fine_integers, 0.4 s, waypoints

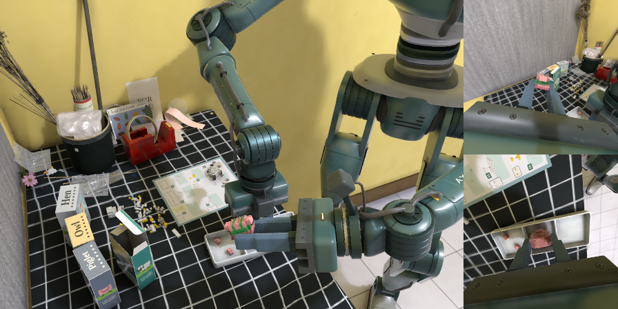R 430 -255 40, 2 2 -100, -67 75 0, 39. L 595 -218 223, 23 -95 -21, -95 -17 -28, 24. Camera 936 -106 665, -72 -28 -64, -37 93 0
43020,-25468,3993,-11134,29158,171,3914,59505,-21845,22326,14148,-14872,14373,2354

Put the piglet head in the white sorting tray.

43115,-25432,3252,-11135,29138,169,5415,59512,-21830,22328,14150,-14870,14384,0
